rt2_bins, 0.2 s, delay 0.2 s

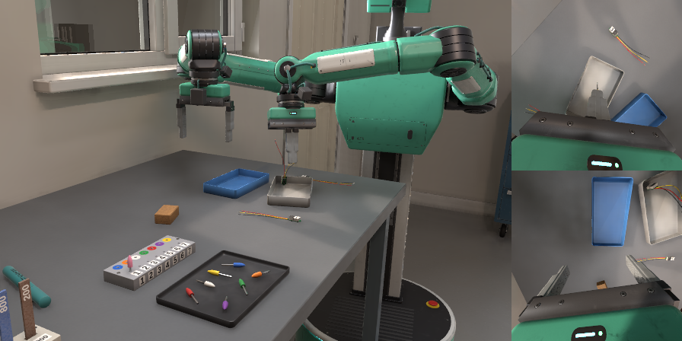R 630 -386 151, 0 0 -100, 0 100 0, 110. L 570 -185 97, 26 13 -96, 43 -90 0, 0. Camera 1686 104 390, -91 -31 -27, -33 94 1

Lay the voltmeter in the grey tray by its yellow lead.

0 128 128 128 128 128 128 0 137 133 111 121 143 128 255
